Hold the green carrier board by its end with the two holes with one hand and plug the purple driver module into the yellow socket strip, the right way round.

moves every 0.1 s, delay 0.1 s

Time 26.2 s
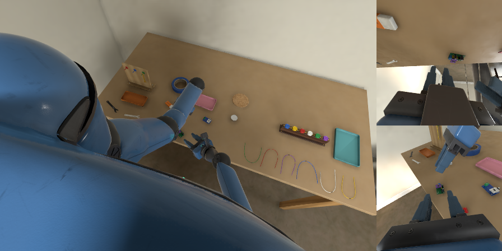C563 R500711339444550566576500565040e549653228 L482712364454580462565502424019e479640316

hold
hold
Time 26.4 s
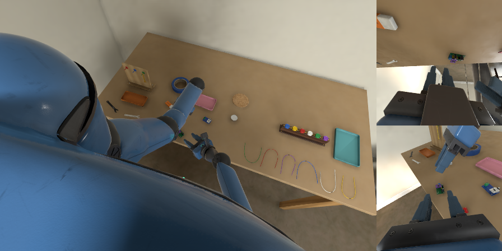C563 R500711339444550566576500565040e549653228 L482712364454580462565502424019e479640316

done
